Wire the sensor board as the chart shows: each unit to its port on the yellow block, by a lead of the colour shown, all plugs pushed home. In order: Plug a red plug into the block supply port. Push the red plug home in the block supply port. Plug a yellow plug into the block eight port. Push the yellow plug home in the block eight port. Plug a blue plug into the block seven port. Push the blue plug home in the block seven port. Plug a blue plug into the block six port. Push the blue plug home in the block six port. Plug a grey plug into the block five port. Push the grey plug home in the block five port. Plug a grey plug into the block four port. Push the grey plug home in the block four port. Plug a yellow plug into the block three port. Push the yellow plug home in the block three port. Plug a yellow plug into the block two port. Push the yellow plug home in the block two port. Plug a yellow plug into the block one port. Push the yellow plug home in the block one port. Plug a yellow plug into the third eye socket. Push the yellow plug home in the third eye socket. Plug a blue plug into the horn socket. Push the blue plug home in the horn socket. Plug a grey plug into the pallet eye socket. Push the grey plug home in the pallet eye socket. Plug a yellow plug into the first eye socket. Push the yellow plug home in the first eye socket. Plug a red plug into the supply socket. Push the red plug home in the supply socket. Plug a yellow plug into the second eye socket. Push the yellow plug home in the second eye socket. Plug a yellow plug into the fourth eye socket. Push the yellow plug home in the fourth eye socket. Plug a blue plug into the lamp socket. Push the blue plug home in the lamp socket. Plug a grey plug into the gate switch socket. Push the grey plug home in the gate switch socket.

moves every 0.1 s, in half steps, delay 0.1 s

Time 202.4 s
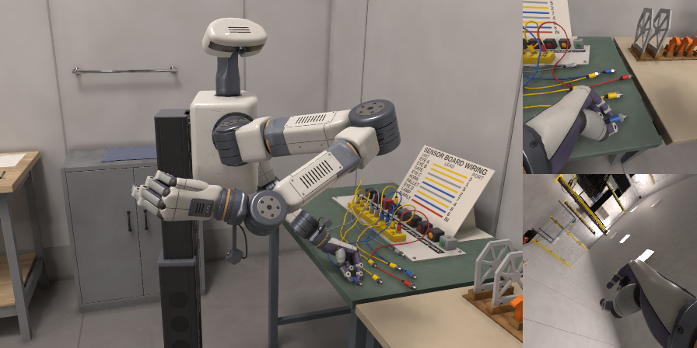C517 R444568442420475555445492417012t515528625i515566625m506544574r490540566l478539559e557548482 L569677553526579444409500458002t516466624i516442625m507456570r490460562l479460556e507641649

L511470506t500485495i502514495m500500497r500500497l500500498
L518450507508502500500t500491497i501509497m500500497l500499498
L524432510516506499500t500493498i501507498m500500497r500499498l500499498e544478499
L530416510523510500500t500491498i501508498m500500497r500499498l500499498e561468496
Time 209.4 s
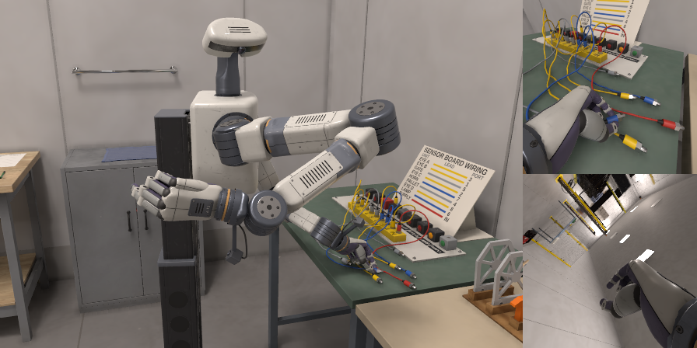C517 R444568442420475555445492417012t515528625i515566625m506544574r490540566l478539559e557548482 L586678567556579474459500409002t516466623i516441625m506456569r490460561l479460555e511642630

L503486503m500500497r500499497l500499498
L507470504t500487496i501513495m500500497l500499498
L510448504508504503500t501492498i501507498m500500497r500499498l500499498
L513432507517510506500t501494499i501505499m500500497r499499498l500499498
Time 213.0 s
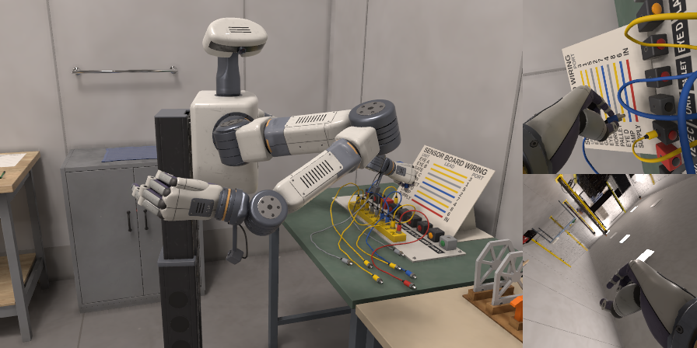C517 R444568442420475555445492417012t515528625i515566625m506544574r490540566l478539559e557548482 L642642672536557574410501543002t516465624i516441625m507455562r490457556l478458551e533593686

L500518497500502500500t501486495i502514495
Lt500491497i501508497
Lt500493498i501507498
L500500500
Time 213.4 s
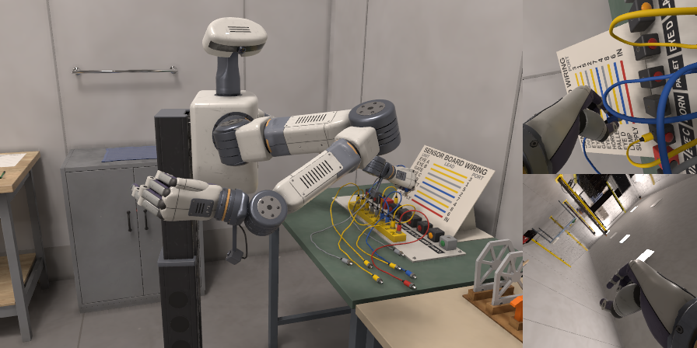C517 R444568442420475555445492417012t515528625i515566625m506544574r490540566l478539559e557548482 L642645671537556574410500544003t516466624i516440625m507455562r490457556l478458551e533595685

Lm500500501
hold
hold
hold
L500514500503500500500
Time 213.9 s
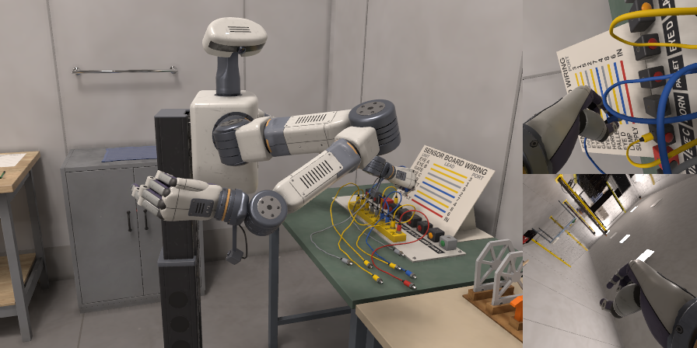C517 R444568442420475555445492417012t515528625i515566625m506544574r490540566l478539559e557548482 L642645671537556574410500544003t516466624i516440626m507455563r490457556l478458551e533595685

L500528500
L500540500504500501500
L503542500
L501544499504500501500
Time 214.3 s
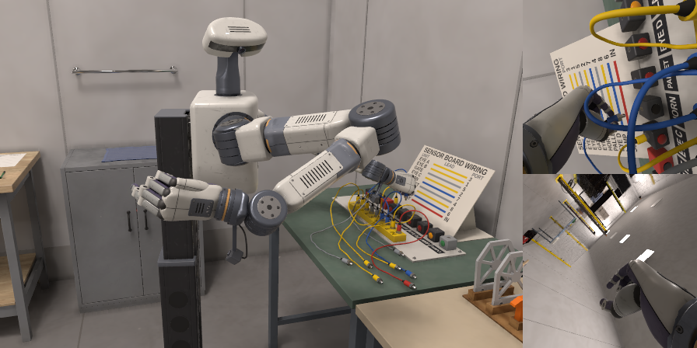C517 R444568442420475555445492417012t515528625i515566625m506544574r490540566l478539559e557548482 L642651672536555575410499544003t516466624i516440626m507455563r490457556l478458551e534597683

L500538500504500499500
L499528499
L500524500
L501516501
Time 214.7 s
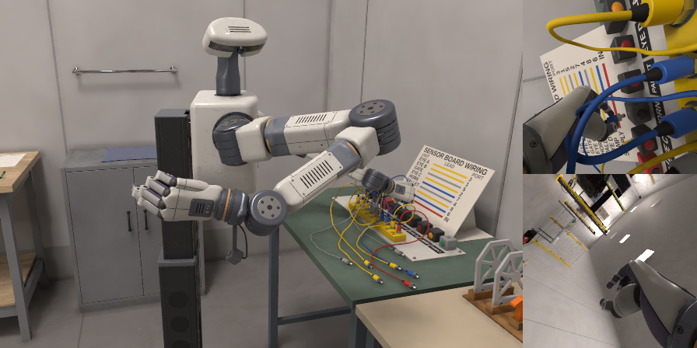C517 R444568442420475555445492417012t515528625i515566625m506544574r490540566l478539559e557548482 L643659671537553576410498544003t516466624i516440626m507455563r490457556l478458551e534602679

L500512500
L499510499
L499508499
hold
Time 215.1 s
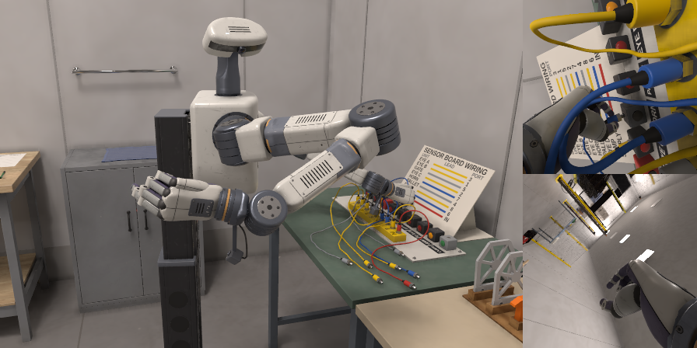C517 R444568442420475555445492417012t515528625i515566625m506544574r490540566l478539559e557548482 L643661671536553576410498544003t516466624i516440626m507455563r490457556l478458551e534603679

Lt501491498i501510497
Lt502490497i502512496
Lt502488496i502513495
Lt503486495i503515494
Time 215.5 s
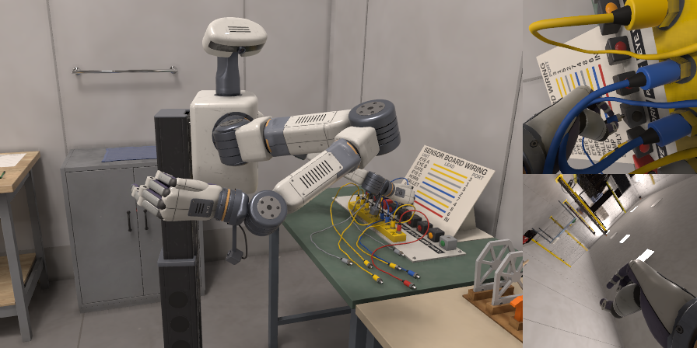C517 R444568442420475555445492417012t515528625i515566625m506544574r490540566l478539559e557548482 L643661671537553576410498544003t515465624i516440625m507455563r490457556l478458551e534603679

Lt503484495i503516494
L500502503t503483494i503516494m500500499
hold
hold
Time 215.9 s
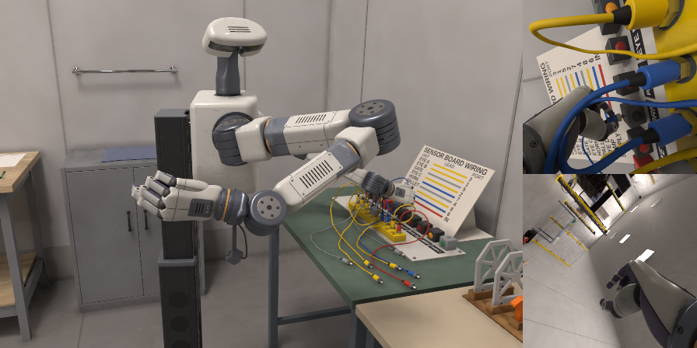C517 R444568442420475555445492417012t515528625i515566625m506544574r490540566l478539559e557548482 L643661671537553576410498544002t516465624i516441625m507455563r490457556l478458551e534603679

hold
hold
L499506501
L499508501
L500510500
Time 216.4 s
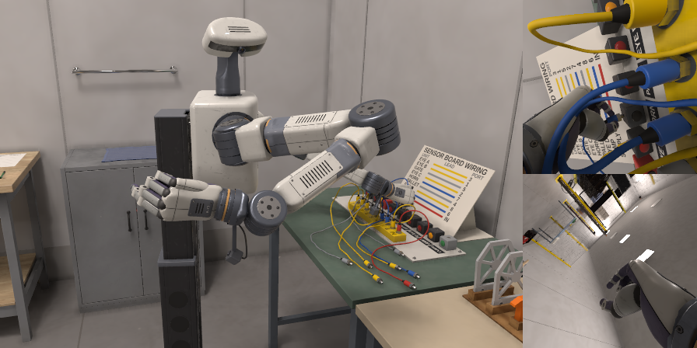C517 R444568442420475555445492417012t515528625i515566625m506544574r490540566l478539559e557548482 L643662671537553576410498544002t516465624i516441625m507455562r490457556l478458551e534603679

L500510500
hold
L500508503
hold
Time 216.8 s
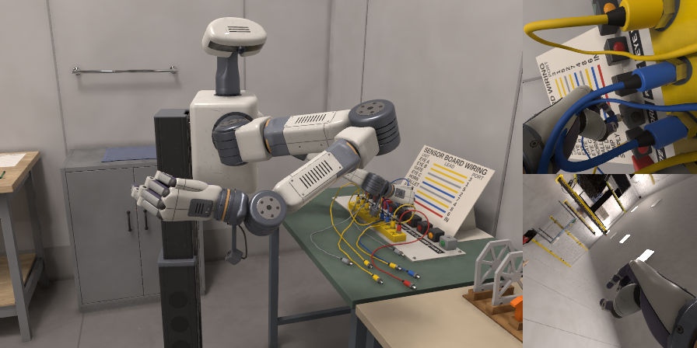C517 R444568442420475555445492417012t515528625i515566625m506544574r490540566l478539559e557548482 L643662671537553576410498544002t515465624i516441625m507455562r490457556l478458551e534603678

hold
L499506501501500501500
Lt503488496i501513496
L500504503t501496499i500504499
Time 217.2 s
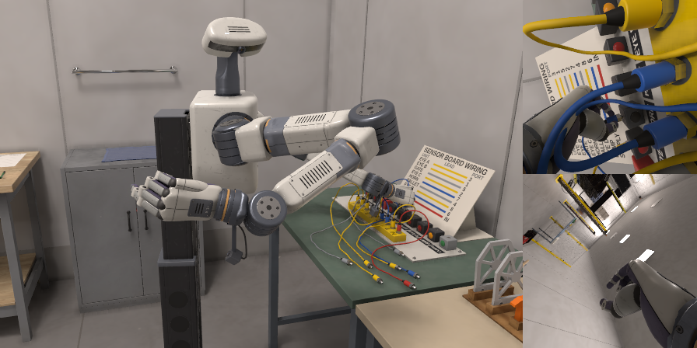C517 R444568442420475555445492417012t515528625i515566625m506544574r490540566l478539559e557548482 L643662671537553577410498544002t515465624i516441625m507455562r490457556l478458551e535603678

L500500503t500501500i500499500
L500490506t500503500i500497500
L500480506t500503500e500482514
L501472504i500498500
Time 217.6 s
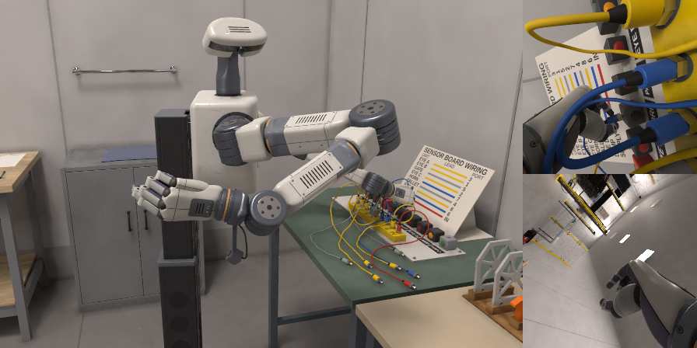C517 R444568442420475555445492417012t515528625i515566625m506544574r490540566l478539559e557548482 L643661672536553577410497544006t515467624i516438626m507455562r490457556l478458551e534603678

L501472501
L500484500t500501500m500500501r500501501l500500501
Lt500502500m500501505r500502504l500502504
Lm500503506r500501503l500501503
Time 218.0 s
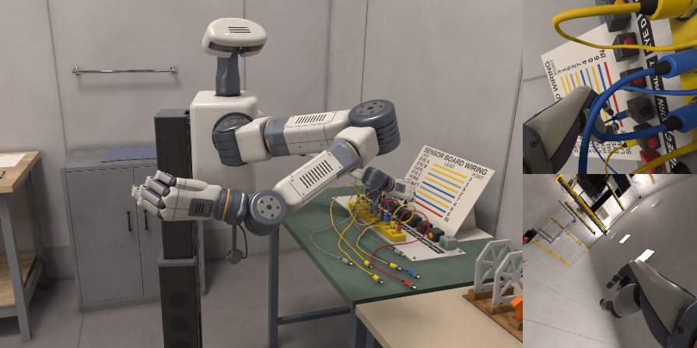C517 R444568442420475555445492417012t515528625i515566625m506544574r490540566l478539559e557548482 L643657672536553577410498544008t515469624i516436626m507455563r490457556l478458551e535600681

L501500501i499499500m500500506r500502506l501502505
Lm500500503r500501504l500500503
Lm500500502r500500504l500500503
Lt500496501i500506500m499500505r500500504l501501503
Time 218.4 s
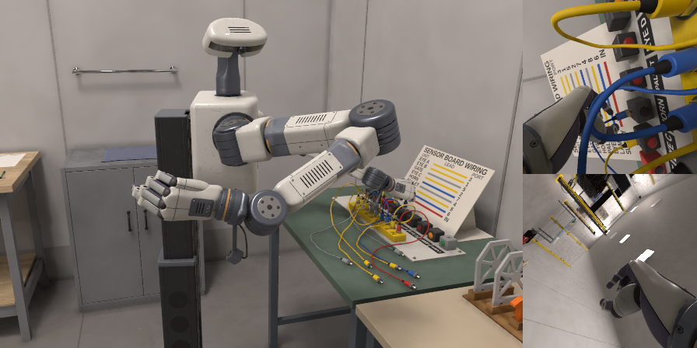C517 R444568442420475555445492417012t515528625i515566625m506544574r490540566l478539559e557548482 L643657672536553577410498544010t515470624i515435626m507457569r490459563l478460557e535600681

Li501506500
L500502503t500496500i501507500
Lt500494500i501506500
Lt500494500i500506500
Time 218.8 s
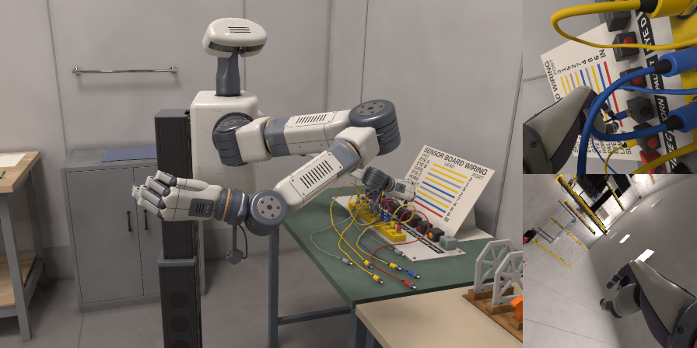C517 R444568442420475555445492417012t515528625i515566625m506544574r490540566l478539559e557548482 L643657672536553577410498544002t515466625i516441626m506457574r490459566l479461559e535600681

L500502500t500495500i501507500
L500506497t500498499i500504499
L500512497t501489497i502512496m500500499r500500499
L499516499t502481494i503519493m501500497r500500497l500500498
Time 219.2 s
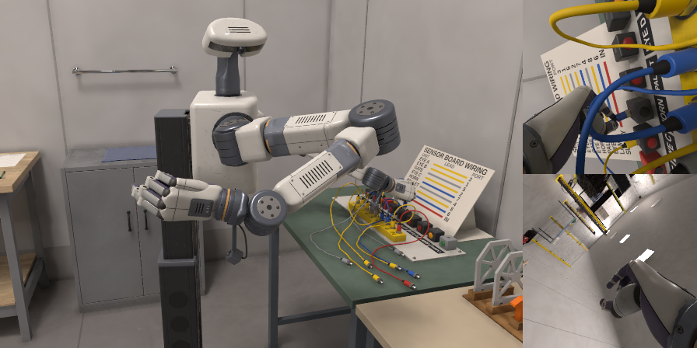C517 R444568442420475555445492417012t515528625i515566625m506544574r490540566l478539559e557548482 L643657672537553577410498544000t514465625i516446626m506457574r490459566l479461559e535600681

L497518500t503476492i504522491l501500497
L497522500t504476491m500500497r500500497
L497524500t504476491m500500497r500500497l501499497
L497526500m500500497r500500497
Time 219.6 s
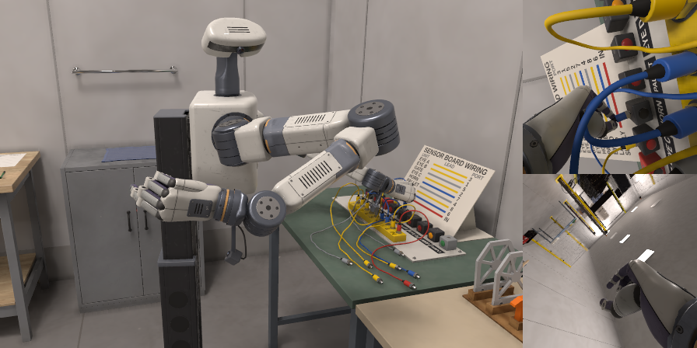C517 R444568441420475555445493417012t515528625i515566625m506544574r490540566l478539559e557548482 L643658672537552577410498544000t513463625i516447626m506456570r490460562l479461556e535601680

Lm500500497r500500497l500500498
Lm500500497r500500497l500500498
hold
Lm500500497r500499498l500499498
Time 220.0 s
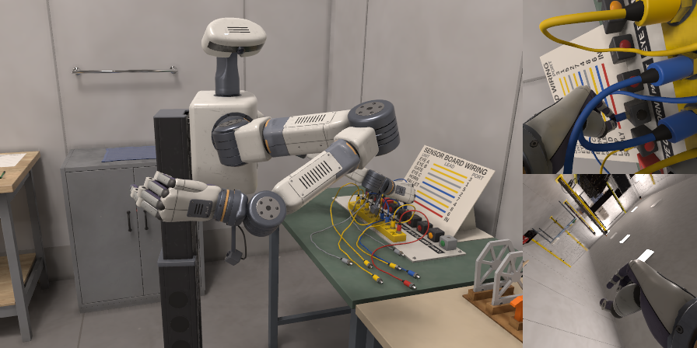C517 R444568441420475555445493417012t515528625i515566625m506544574r490540566l478539559e557548482 L643659671537552577410499544000t513462625i516446626m506456566r490460559l479461553e535602679

Lt504478492
L499514504t504485495i503515494m500500501r500500501l500500501
L497510503t503499498i500500498m500500506r500501504l500500503
L496506501t503509499i499490499m500501508l500501507
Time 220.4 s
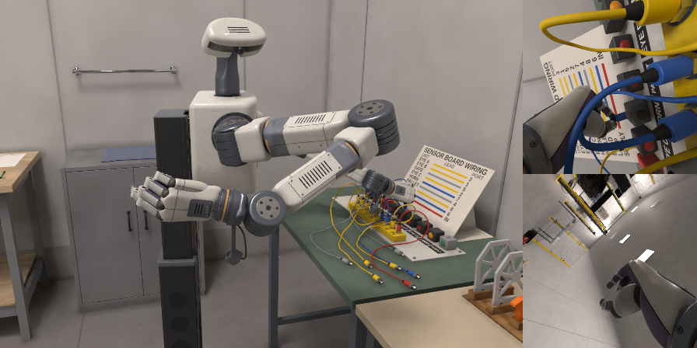C517 R444568441420475555445493417012t515528625i515566625m506544574r490540566l478539559e557548482 L643659671537552577410498544000t513462625i516445627m506456565r491459558l479460553e535602679

L496502496t502511500i498488499m500500503r499500507
L494494489t501510501i499490499m500500502r499499504
L490484482t500504501i500495500m500500502r500499503
L481472466494498500500i500501500m500500502r500500501
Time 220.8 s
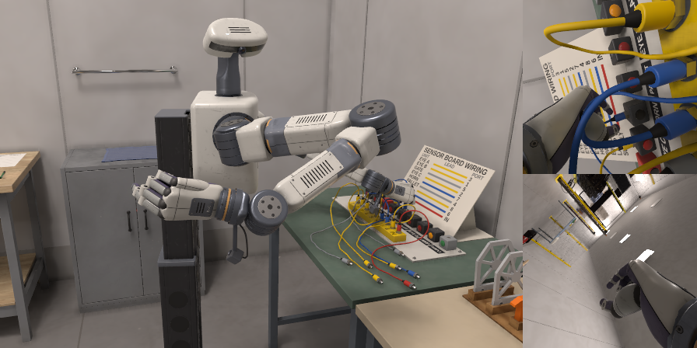C517 R444568442420475555445492417012t515528625i515566625m506544574r490540566l478539559e557548482 L642659670536553577410498544012t515472624i515433625m507457571r490459565l479461559e534601680

L471462456489496500500t500499500m500500502
L464452449480492500500
L457446444470488501500
L452440446465484501500e488482523
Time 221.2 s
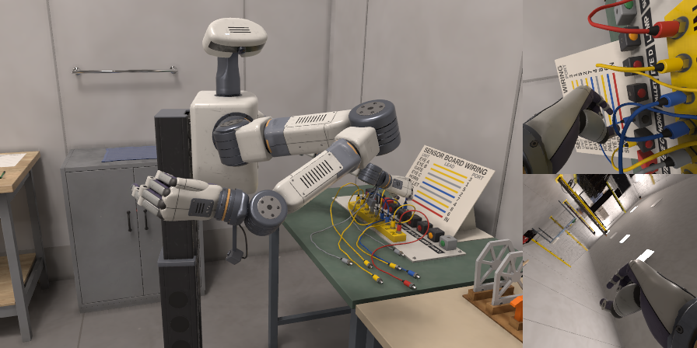C517 R444568442420475555445492417012t515528625i515566625m506544574r490540566l478539559e557548482 L635650660534561572409503541011t515472625i515434625m507457574r490460566l479461559e533600683

L450440449462484501500e488482523
L447442449462484501500e489488520
L444448449463484500500e487494515
L442456447463484500500
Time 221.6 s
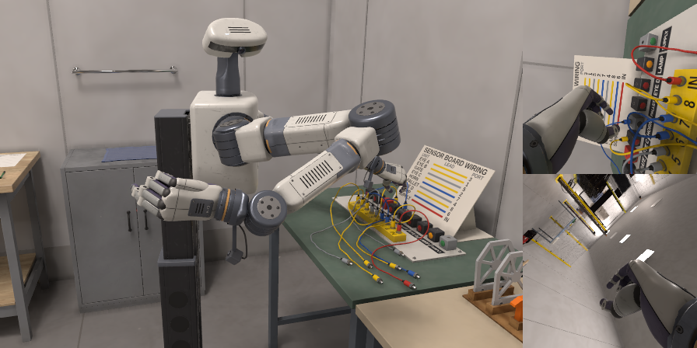C517 R444568442420475555445492417012t515528625i515566625m506544574r490540566l478539559e557548482 L624638648527579556405512528011t515472625i515435625m507457574r490460566l479461559e530597688

L438466443462484501500
L434480441463486502500
L433490440463486502500
L434500439465484501500
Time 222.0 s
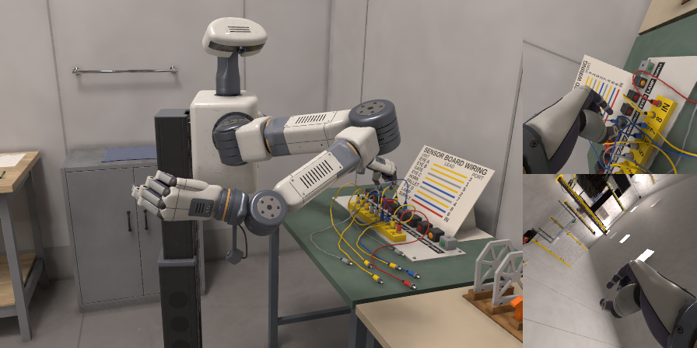C517 R444568442420475555445492417012t515528625i515566625m506544574r490540566l478539559e557548482 L610632636522591535403518514011t515472625i515435625m507457574r490460566l479461559e527598690

L433508437463484500500e486526497
L433514440463484500500
L434518441463486502500
L433520440463486502500
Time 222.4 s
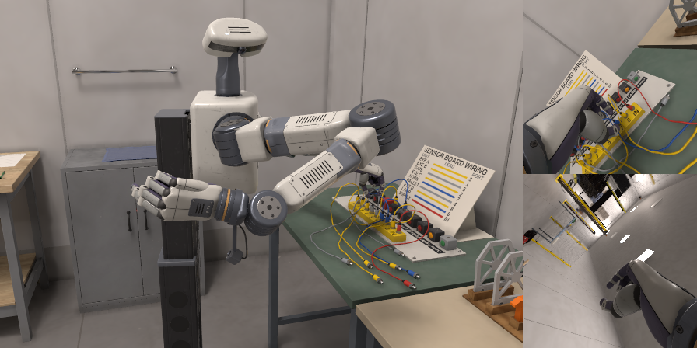C517 R444568442420475555445492417012t515528625i515566625m506544574r490540566l478539559e557548482 L595634622519598511402519498011t515472625i515435625m507457574r490460566l479461559e523604689

L434520441465484501500
L435526443465484501500
L438534443463486500500
L440544447463486500500e455548488
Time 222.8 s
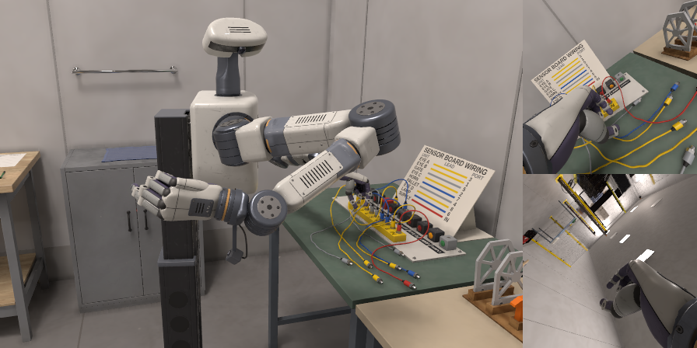C517 R444568442420475555445492417012t515528625i515566625m506544574r490540566l478539559e557548482 L581639608518597487403516482011t515472625i515435625m507457574r490460566l479461559e518614686

L442554450463486500500e448546490
L448564456463486500500
L454572461465486501500
L459580467465486501500
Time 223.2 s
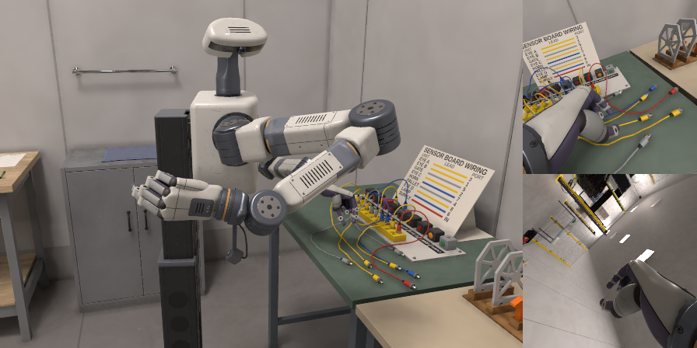C517 R444568442420475555445492417012t515528625i515566625m506544574r490540566l478539559e557548482 L569651597521590463406509468011t515472625i515435625m507457574r490460566l479461559e506624684

L463580471466486500500e428532492
L469570477472488500500e442524492
L476554481480492500500e459518490
L486532489
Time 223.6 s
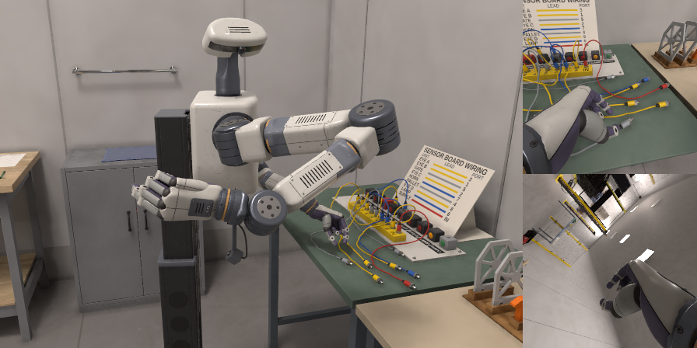C517 R444568442420475555445492417012t515528625i515566625m506544574r490540566l478539559e557548482 L562666591525580446409501459011t515472625i515435625m507457574r490460566l479461559e492631682

hold
L500502500500500500500
L501500501
hold
hold
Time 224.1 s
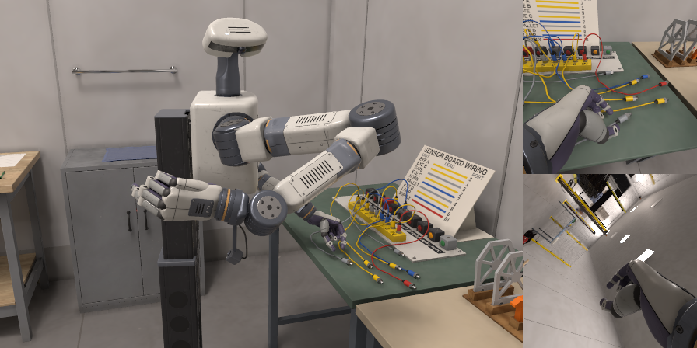C517 R444568442420475555445492417012t515528625i515566625m506544574r490540566l478539559e557548482 L561669590526579444409500458011t515472625i515435625m507457574r490460566l479461559e489633681

hold
L507508490500490500500
L516518482500480500500
L519522476500476500500
L517524478500476500500
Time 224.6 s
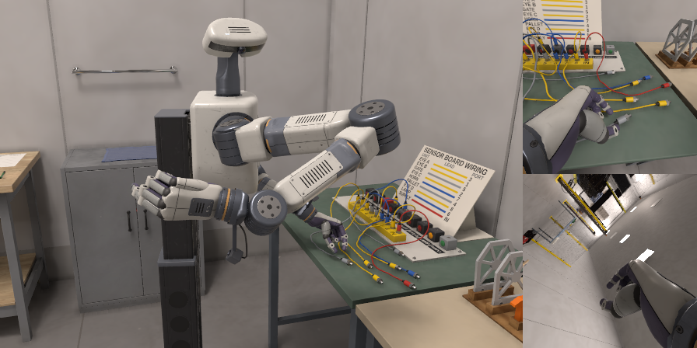C517 R444568442420475555445492417012t515528625i515566625m506544574r490540566l478539559e557548482 L563671588529579446412500452011t515472625i515435625m507457574r490460566l479461559e489636676

L513524482500482500500
L509524489500488500500
L504520496500492500500
L501516499
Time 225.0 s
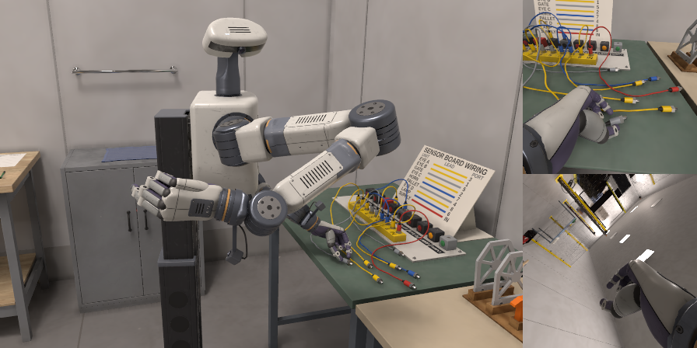C517 R444568442420475555445492417012t515528625i515566625m506544574r490540566l478539559e557548482 L566676584536579450420499440011t515472625i515435625m507457574r490460566l479461559e488641666

L500508500
hold
hold
Lt499495500i500504500
hold
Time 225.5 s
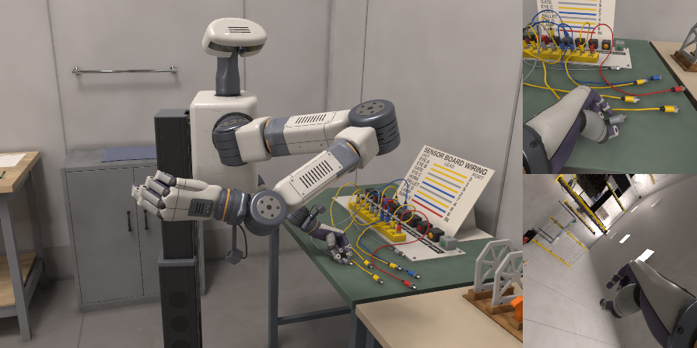C517 R444568442420475555445492417012t515528625i515566625m506544574r490540566l478539559e557548482 L566677584537579451421500439011t516472625i515435625m507457574r490460566l479461559e487642665

L500504500t499494500i500505500
Lt499494500i501505500
Lt499494499i501505500
Lt499496499i500503499
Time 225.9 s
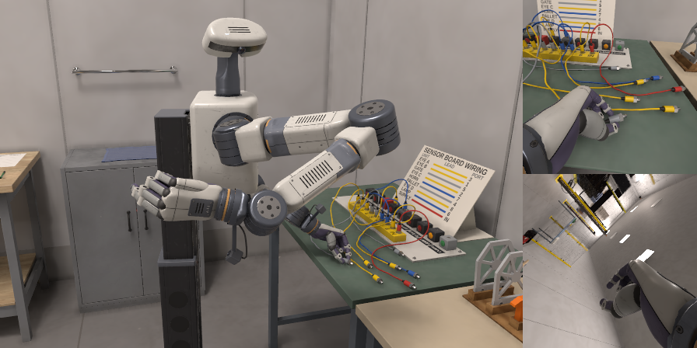C517 R444568442420475555445492417012t515528625i515566625m506544574r490540566l478539559e557548482 L566677584537579451421500439004t516467625i515439626m507457574r490460566l479461559e487642665

Lt499490496i501509496m500500498r500500498l500500499
Lt500484494i502516494m500500497r500500497l501500497
Lt500481493i503517494m500500497r500500497
Lm500500497r500500497l501499497
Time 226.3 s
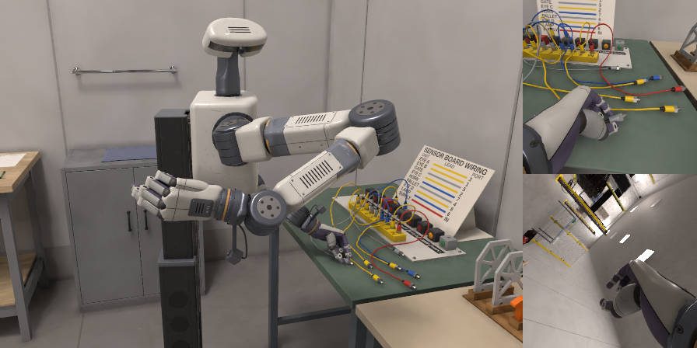C517 R444568442420475555445492417012t515528625i515566625m506544574r490540566l478539559e557548482 L567677584537579451421499439002t517465624i516440625m507457572r490460564l479461558e487642665

Lm500500497r500500497
L500500500m500500497l500500498e507496504
L504488501m500500497r500500497l500500498
L510470504503502500500t500485495i502514495m500500497l500500498
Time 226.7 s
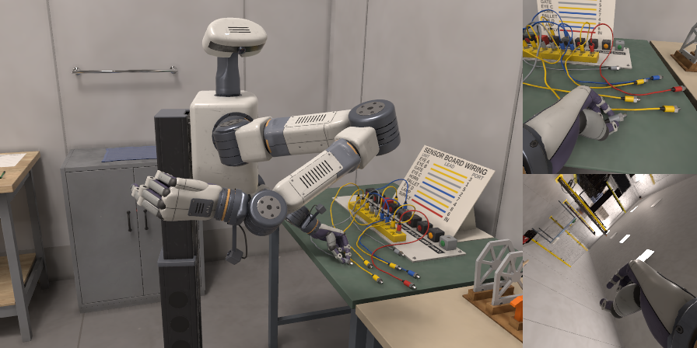C517 R444568442420475555445492417012t515528625i515566625m506544574r490540566l478539559e557548482 L566677584537579451421499439001t516465624i516440625m507457569r490460561l479460555e488642665

L517448509510506502500t501491497i501509497m500500497r500499497l500499498
L521434510518510502500t501493498i501507498m500500497l500499498
L525422509527512502500m500499498e562484501
L530414510531516503500m500499498r500499499l500499499e576478498
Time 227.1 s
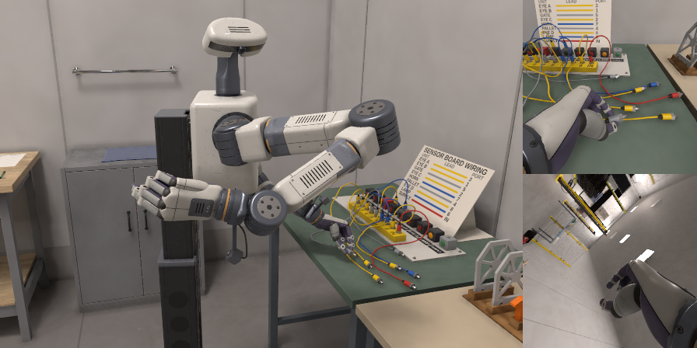C517 R444568442420475555445492417012t515528625i515566625m506544574r490540566l478539559e557548482 L570668586535582455419503442002t516465624i516440625m507456565r490459557l478459552e493640666

L535412516534518503500t501491497i501508497e582472498
L541414522535518505500t501489497i501510497r500499499e579466498
L545420529535518505500t501491497i501508497r499499499e578458502
L549430536534516503500t501492498i501507498e572452511
